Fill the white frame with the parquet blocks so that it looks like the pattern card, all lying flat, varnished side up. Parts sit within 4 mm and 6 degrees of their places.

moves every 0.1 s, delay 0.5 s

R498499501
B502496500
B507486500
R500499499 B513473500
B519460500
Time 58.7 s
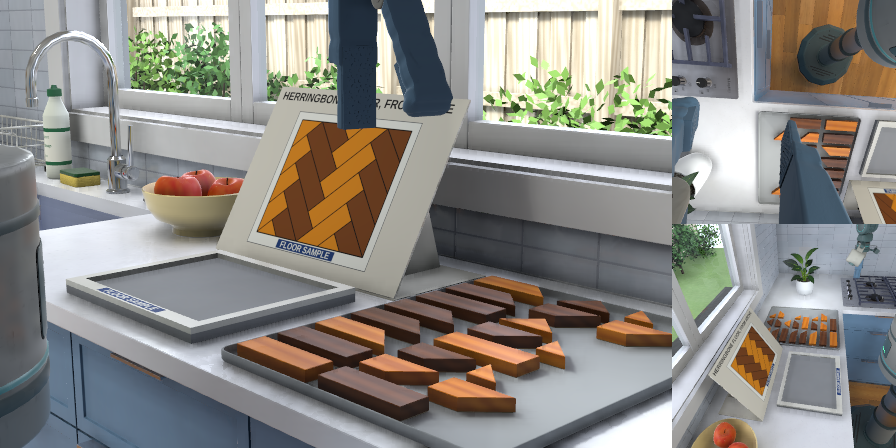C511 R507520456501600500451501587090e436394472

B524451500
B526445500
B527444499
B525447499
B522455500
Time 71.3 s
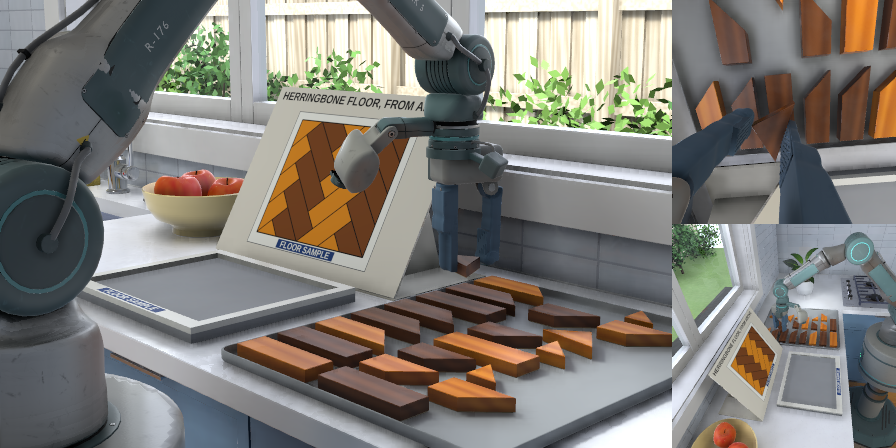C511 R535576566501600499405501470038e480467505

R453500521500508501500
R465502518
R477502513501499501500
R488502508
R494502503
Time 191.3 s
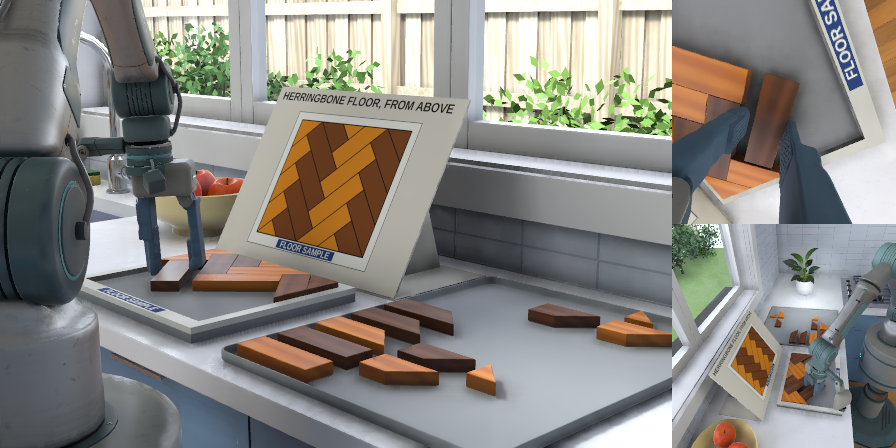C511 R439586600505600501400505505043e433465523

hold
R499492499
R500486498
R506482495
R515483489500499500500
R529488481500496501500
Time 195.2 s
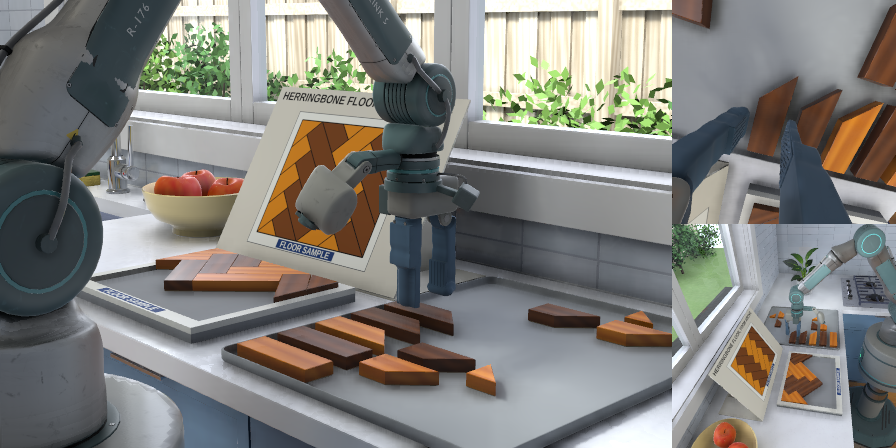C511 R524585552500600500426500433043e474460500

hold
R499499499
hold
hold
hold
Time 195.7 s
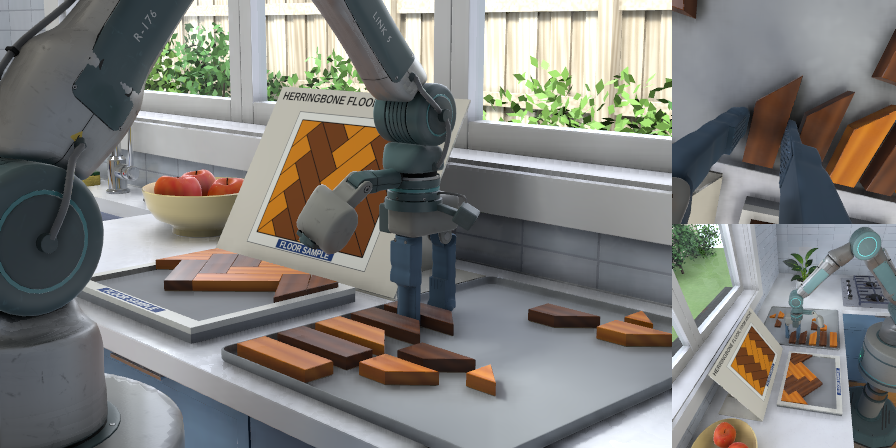C511 R524590553500600500426500433043e476462502

R500498499500500500491
hold
hold
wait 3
R499494498
R499484499
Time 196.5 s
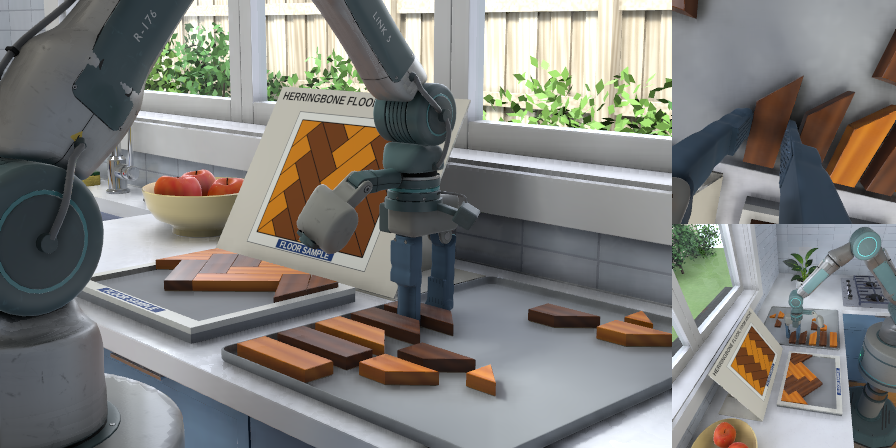C511 R524590553500600500426500433038e476462502

R497476500
R491474501
R480479505500504500500
R466485509499509500500
R457490512499514500500
R453494513500519500500
R454498512501522500500
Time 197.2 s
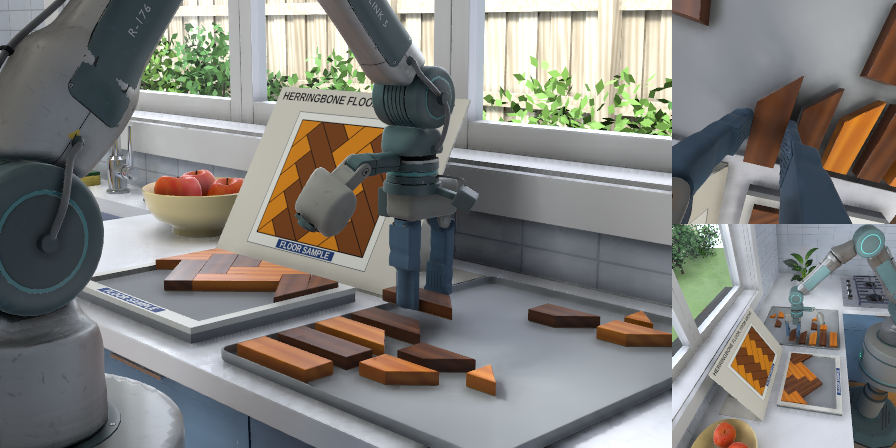C511 R524584553500600500426500433038e474460500

R455499511501523501500
R455499511501523501500
R455498512501523501500
R454498512500522501500
R453498512500521501500
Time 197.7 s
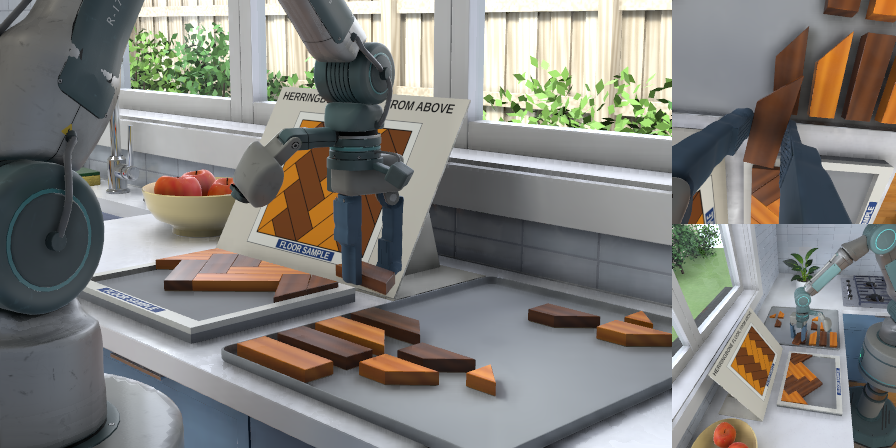C511 R505579559501600499412500452038e463455499

R455500511500517500500
R459501510501512500500
R469503508501506501500
R479504505
R489505502
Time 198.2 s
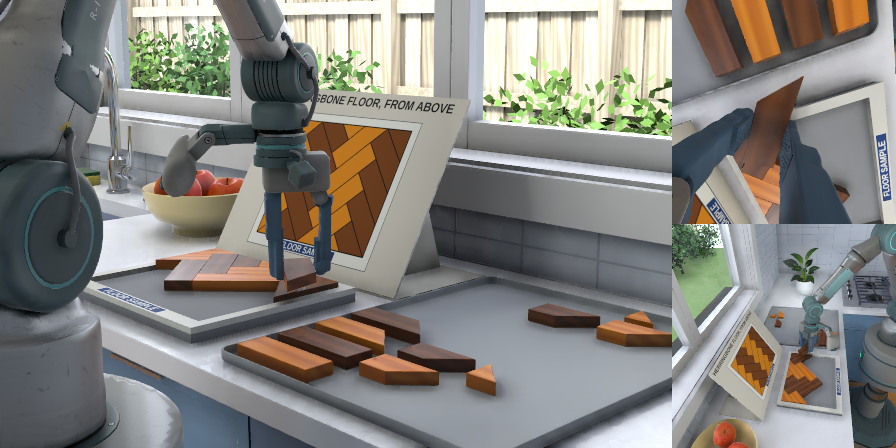C511 R482579565500600500400500491038e453452500

R494503500500499500500
R498501499500499500500
R499500499
hold
hold
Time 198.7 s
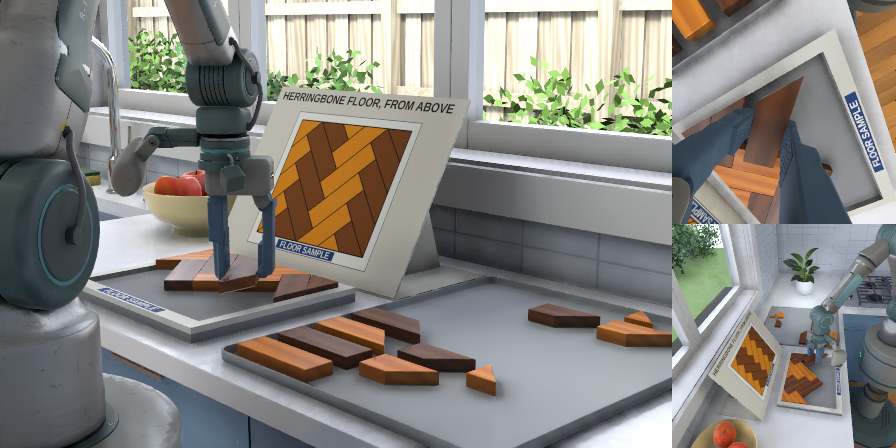C511 R465581570500600500400500506038e445452503

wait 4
R500501498501500500500
R499505498
R499510498501500501500
R499513499
R500510498
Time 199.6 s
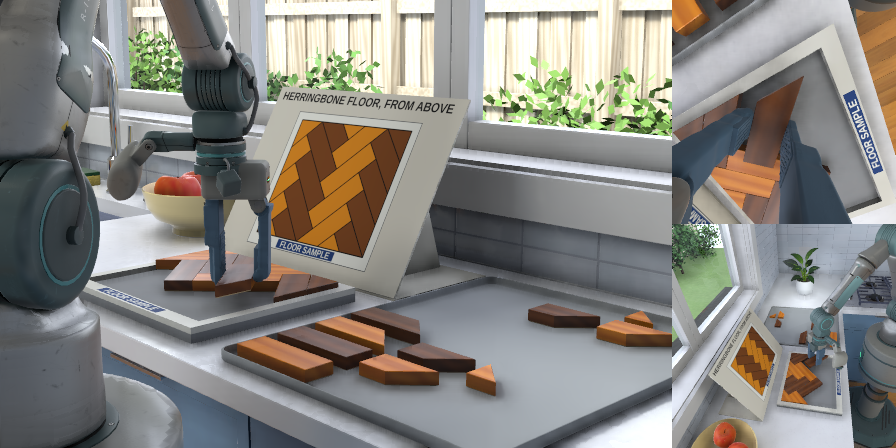C511 R464582570500600500400500505038e445453504

R500505499
R500501498
hold
R499499499
hold
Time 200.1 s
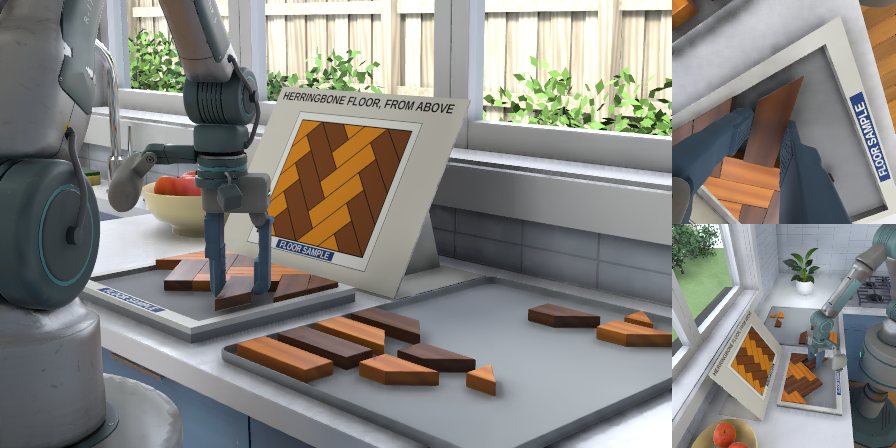C511 R464587570499600501400499505038e446454506

hold
hold
hold
R500498499500500500510
R500498499500500500505
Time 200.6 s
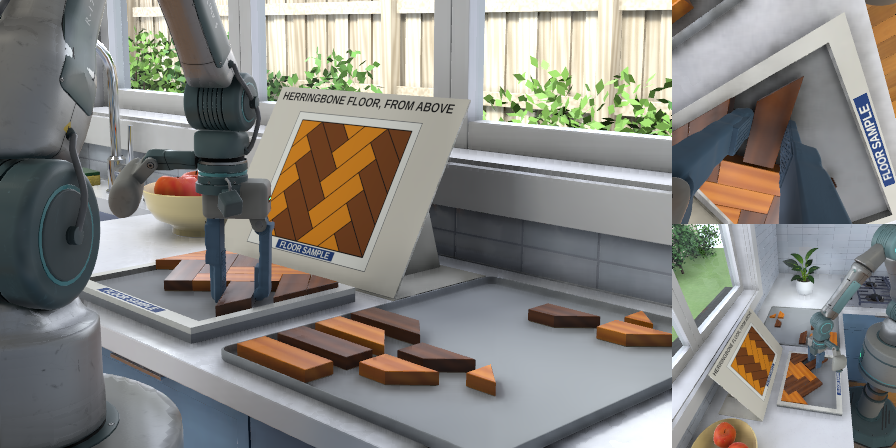C511 R464588570499600501400499505038e446455507

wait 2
R500497498500500498500
R500493498500500495500
R502492499500500494500
R508495500500500496500
R513498502
R516499502
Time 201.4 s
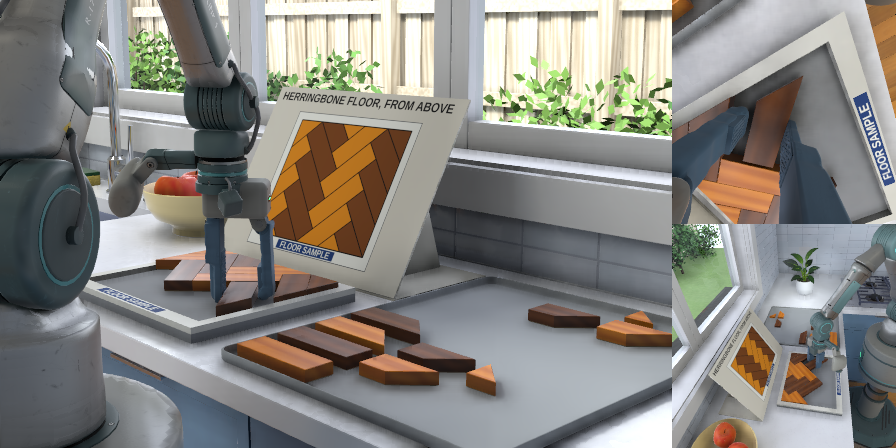C511 R464588570499600501400499505043e446455507

R512499501
R507499499
R503498499
hold
R500499499
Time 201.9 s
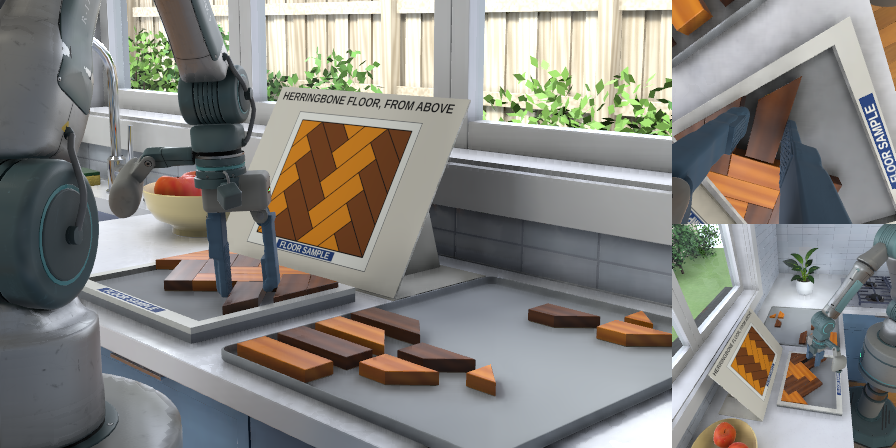C511 R468586571505600501400505505043e446455506

hold
hold
hold
R499492499500500500497
R498486498500501500500
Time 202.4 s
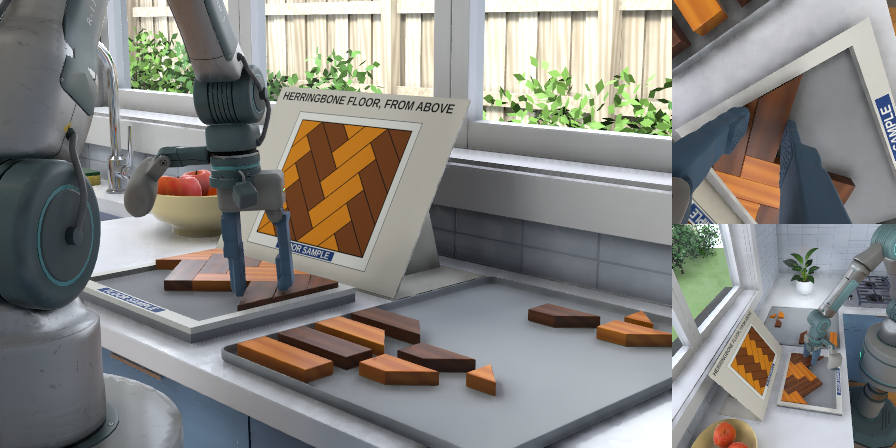C511 R471586571505600501400505505043e447455507

R501482491501505500500
R505484482501512500500
R510488473501525501500
R512493467501536501500
R513496465501542501500
R512498466501545501500
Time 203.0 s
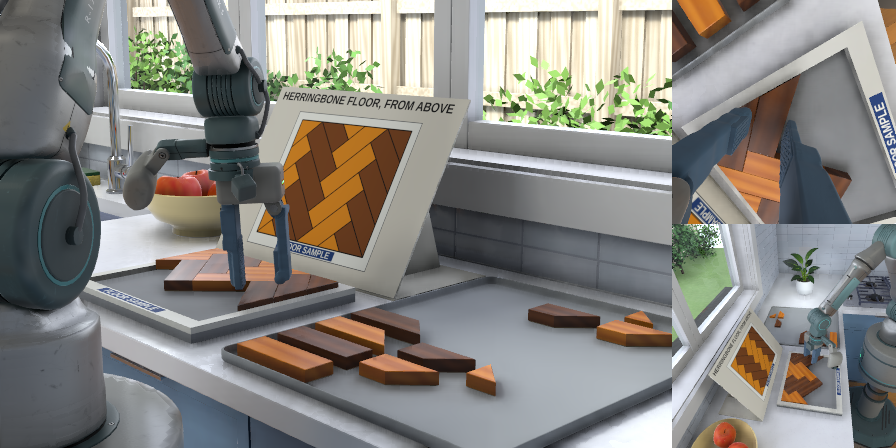C511 R471582570505600501400505508040e447453503

R511498467501546501500
R511499468501546501500
R511498469501546500500
R511499470501547500500
R511499469500547500500
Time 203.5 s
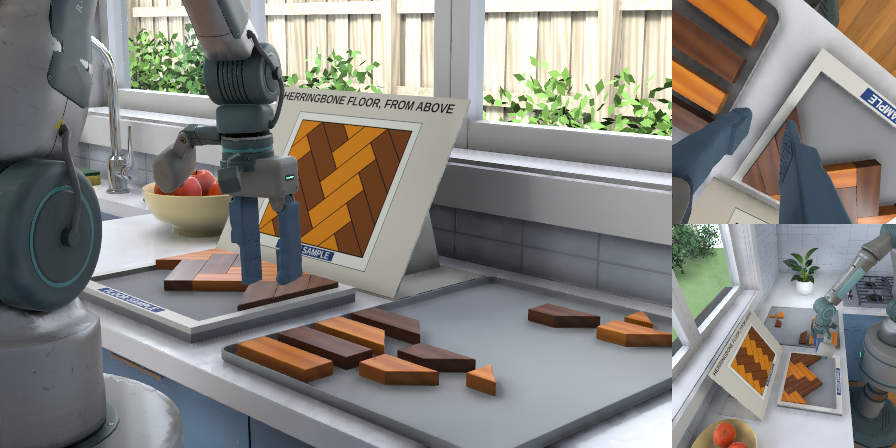C511 R477579555503600500423502564040e448448493

R511499468500547500500
R512498466500548500500
R513499465500548501500
R513502465500542501500
R511505469499533500500
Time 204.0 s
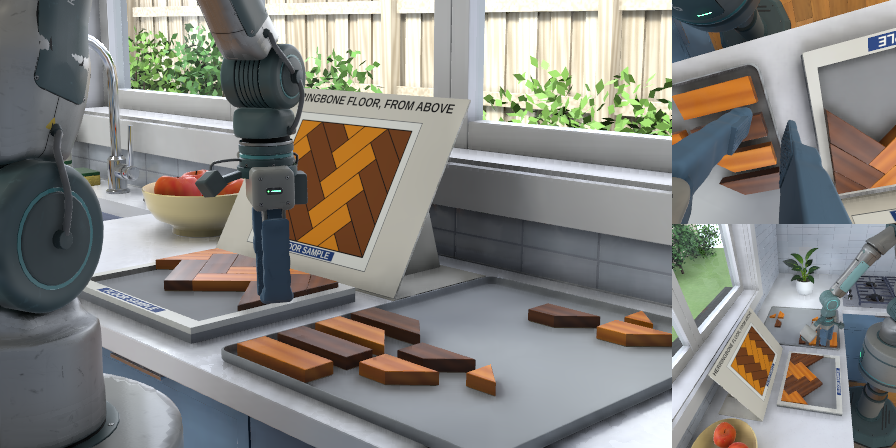C511 R483579540502600501497499600040e449445484

R508507477499521500500
R504508486499510500500
R502507493
R500504497499500499500
hold
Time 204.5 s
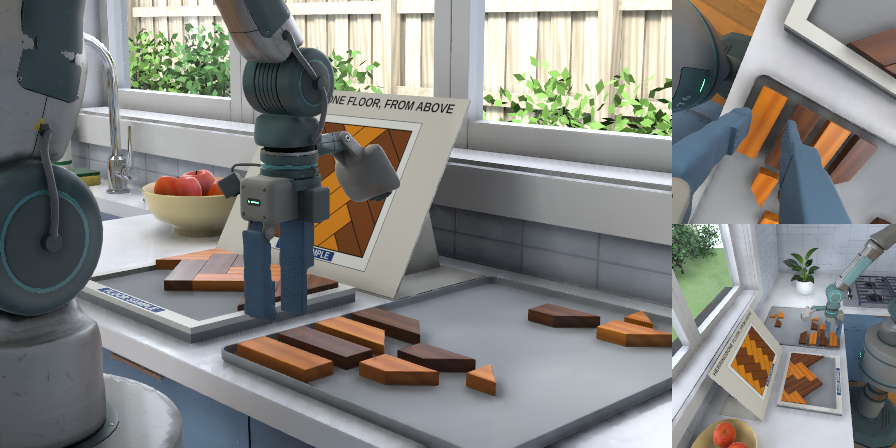C511 R489580524500600501564499577040e449443477

R499500499
hold
hold
hold
hold
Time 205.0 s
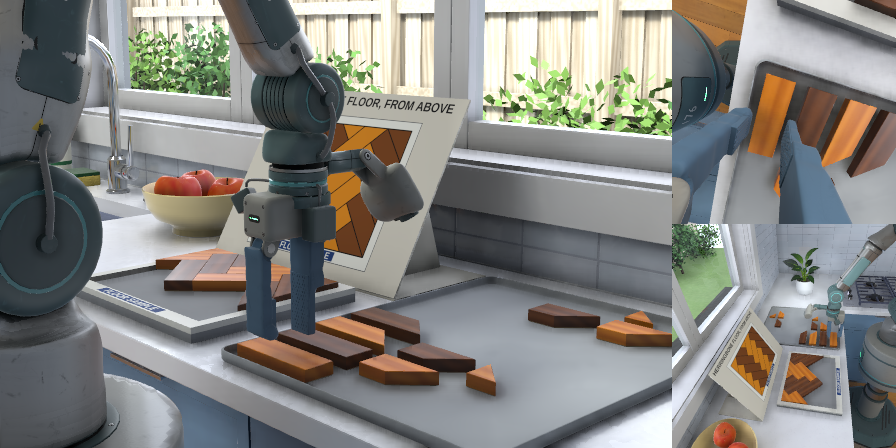C511 R491583519500600500574500567040e452444477

hold
R499499500
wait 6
R500505499501501500500
R500511499501501499500
R499512499501500499500
R499508499
R498506498
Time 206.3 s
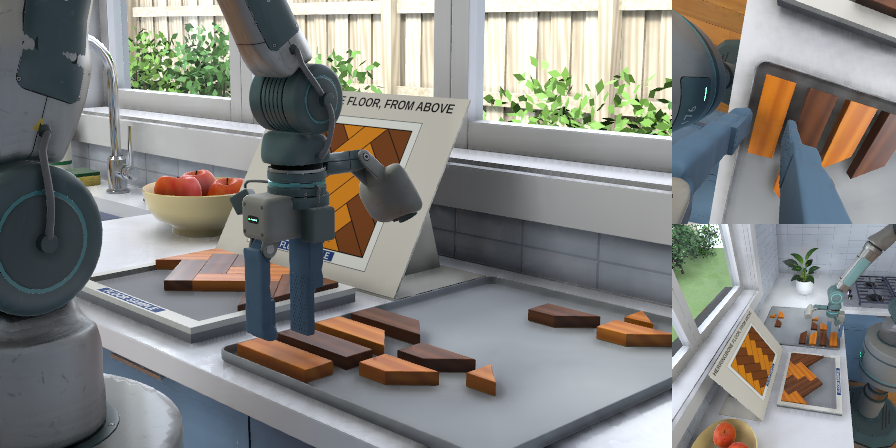C511 R491583519500600500574500567040e452444477

R499506498
R500503500
R501501501
R500501500
R500503499
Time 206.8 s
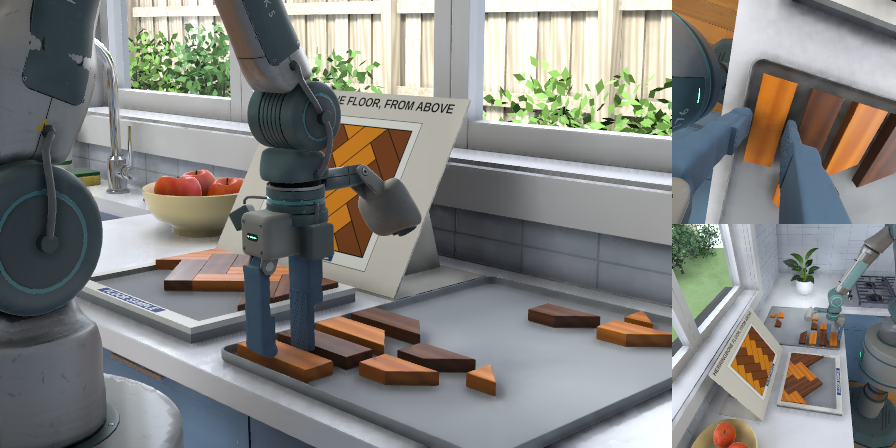C511 R491588519501600501574499567040e454445480

hold
hold
hold
R499499499
hold
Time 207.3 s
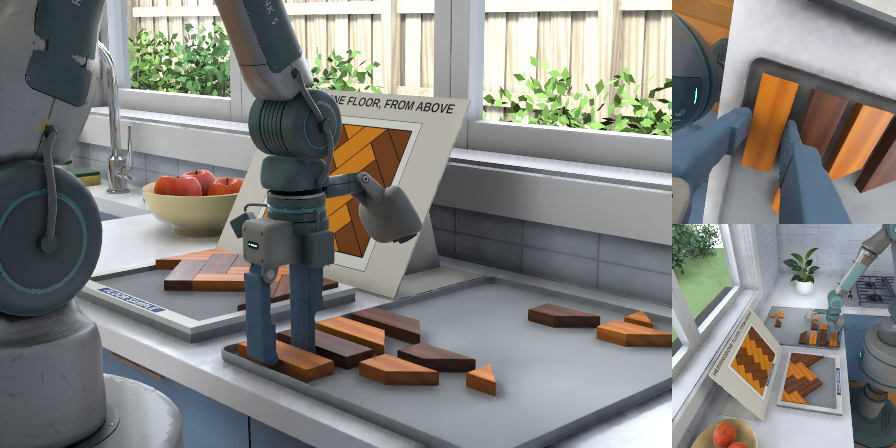C511 R491590519501600501574499567040e456446481

hold
hold
R499499499500500500494
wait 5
R500493499
R500484499
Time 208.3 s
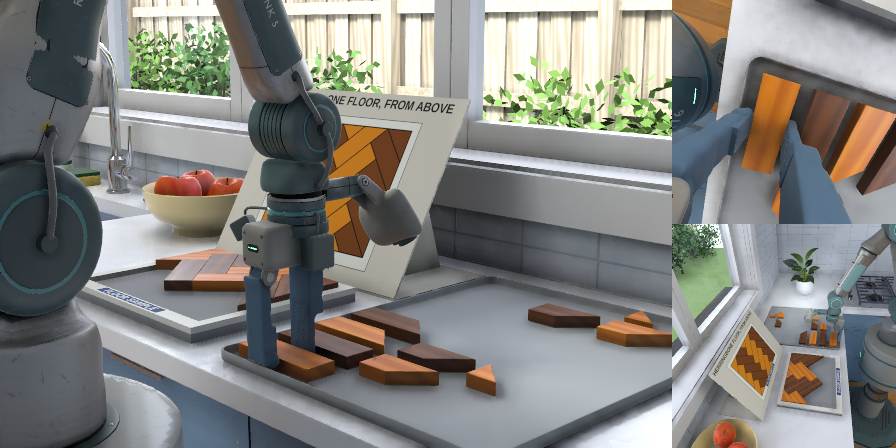C511 R491591519501600501574499567039e456446482

R498476502500497500500
R494474506500491500500
R490478513500480500500
R485485519500465500500
R483491522500455500500
R483496522500450500500
R484498520500449501500
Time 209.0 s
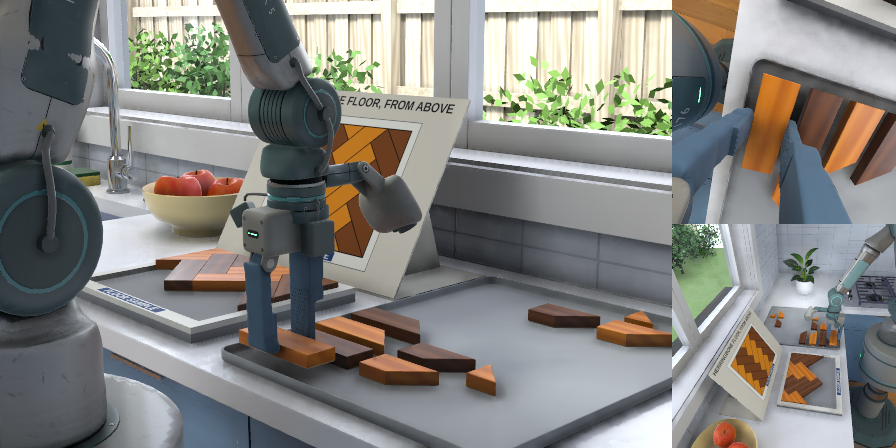C511 R491586520501600501573499568038e453444478

R484499519500450501500
R485499518500451501500
R486499517500451501500
R487499516500450501500
R487499516501451501500
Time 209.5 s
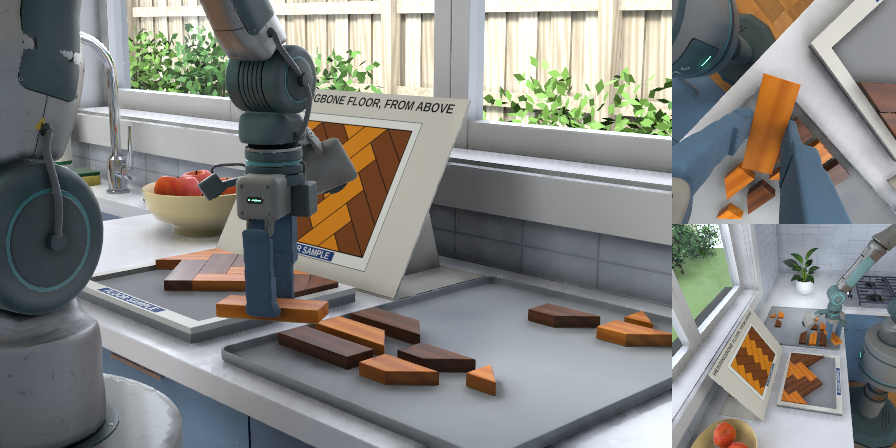C511 R484579529502600501520499598038e447443478

R487499515501451501500
R487498515500451500500
R487498515500451500500
R487499515500452500500
R487499515500452501500
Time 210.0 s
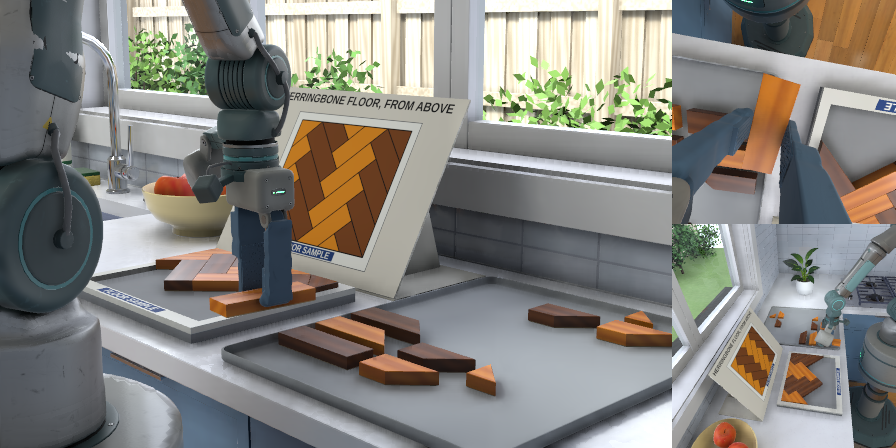C511 R476579539501600500435500576038e446444483

R487498516500452501500
R487499517500451500500
R486499518500451500500
R485499519500451500500
R483498520500451501500
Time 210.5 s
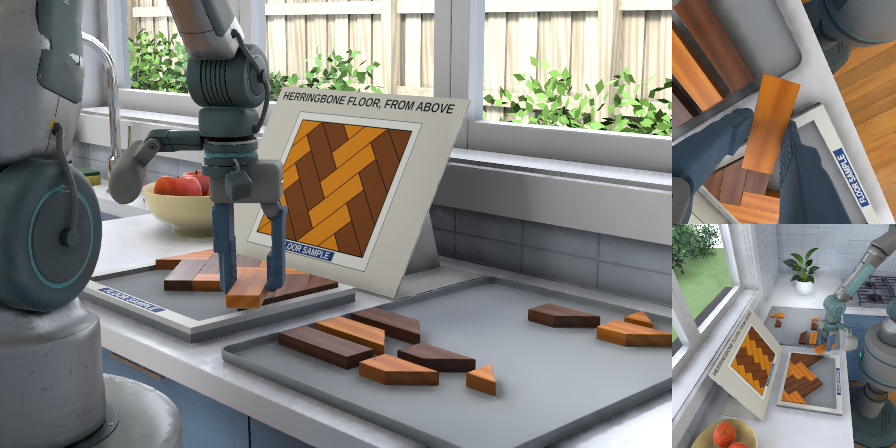C511 R469579548501600501400501490038e444446488

R483500520500455500500
R484501520500461500500
R486503517501471500500
R490505512501483501500
R493505507501493501500
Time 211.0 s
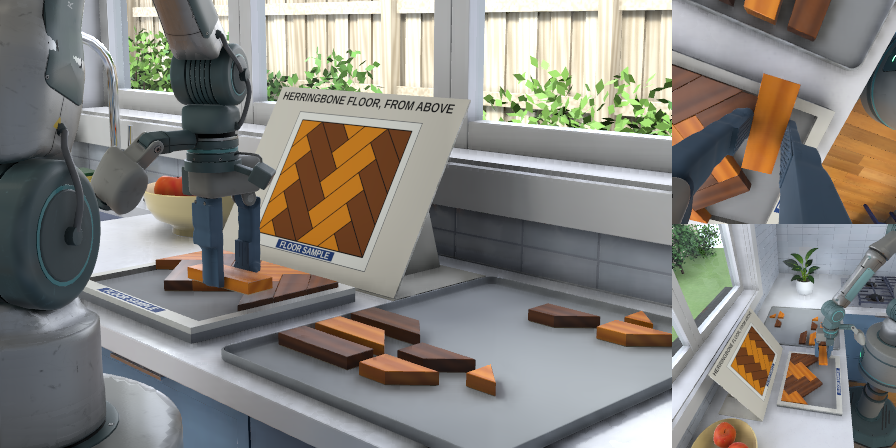C511 R463579557500600500437500422038e443447493

R496503503500498500500
R498501501
hold
hold
R500498498
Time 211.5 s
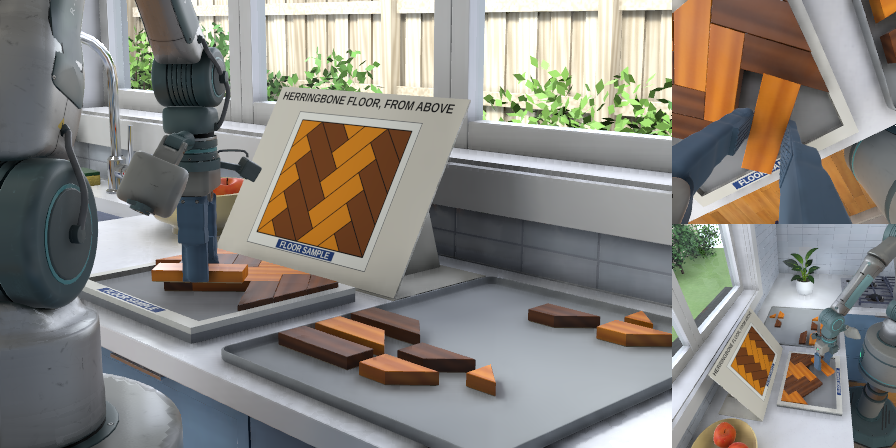C511 R455580567500600500493500400038e441450500

hold
hold
hold
hold
hold
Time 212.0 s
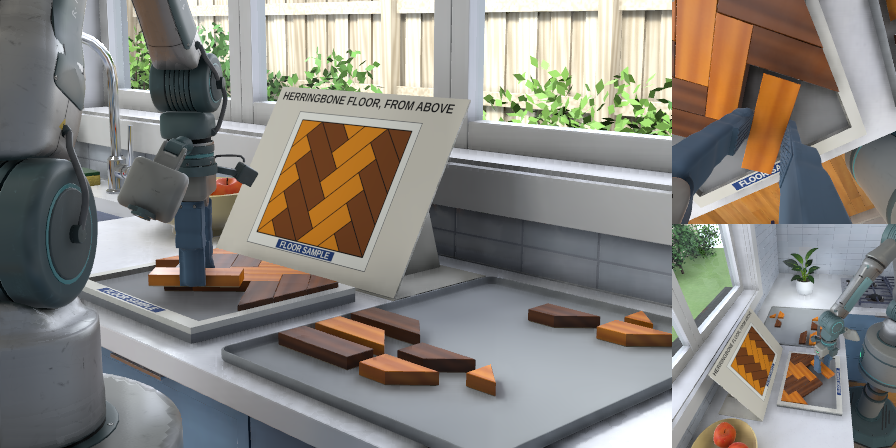C511 R454582568500600500495500400038e441451502

R500502498
R499506498500499500500
R499511498
R499513499
R500510499
R500506498
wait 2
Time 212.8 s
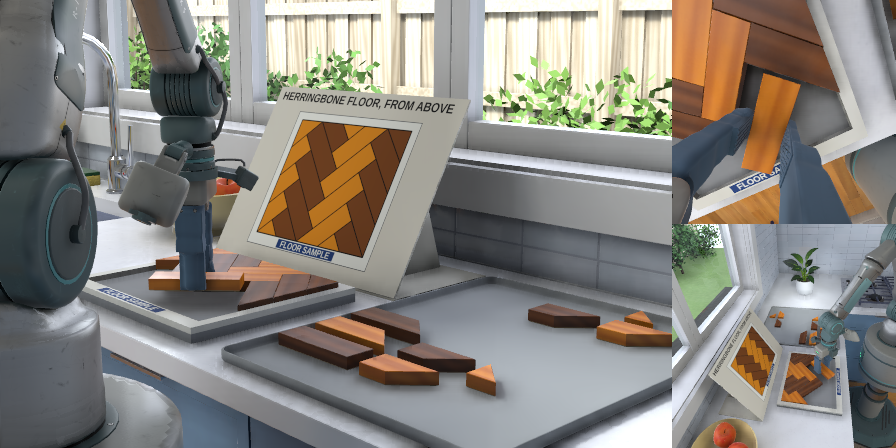C511 R454584568500600500495500400038e441452502

hold
hold
hold
hold
hold
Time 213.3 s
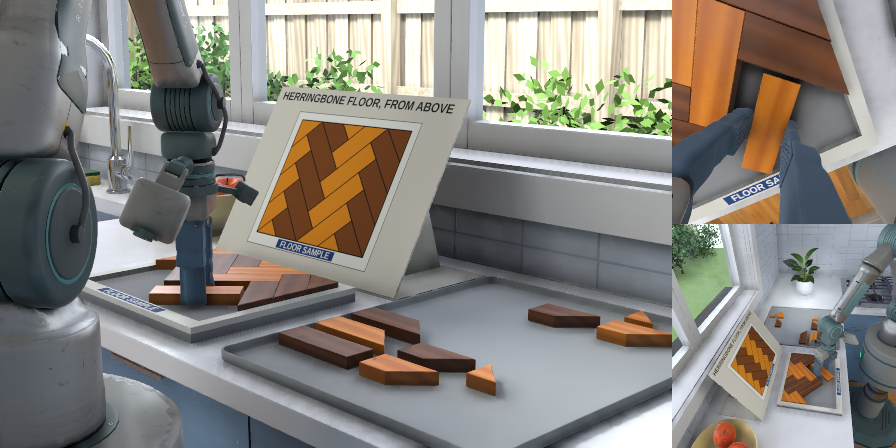C511 R454588568500600500496500400038e442453506

R500499499500500500510
R500499499500500500505
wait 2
R499496499502500500500
R499492498505500499500
R500491501506500499500
R502495507
R504499513
R504500515
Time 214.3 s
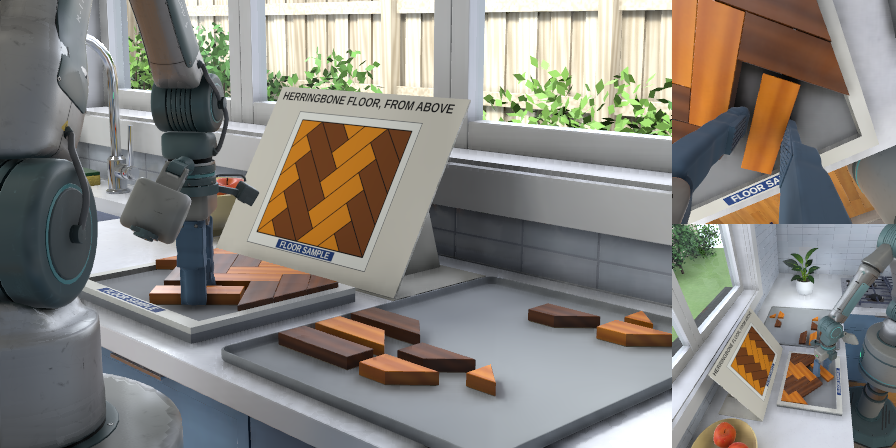C511 R455588568500600500496500400043e442453505

R503499512
R501498506
R501498502
R500498500501500500500
hold
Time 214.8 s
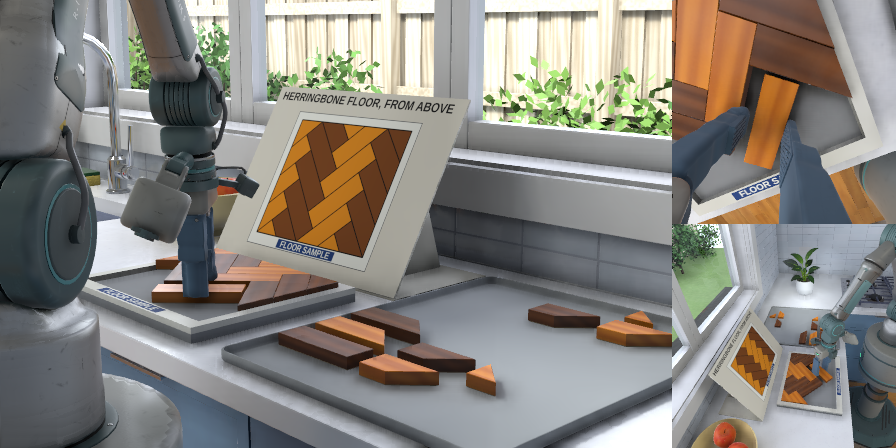C511 R455586571501600505496505400043e442453504

hold
R500493498
R501486496500501500500
R508482493500503500500
R517483488500506500500
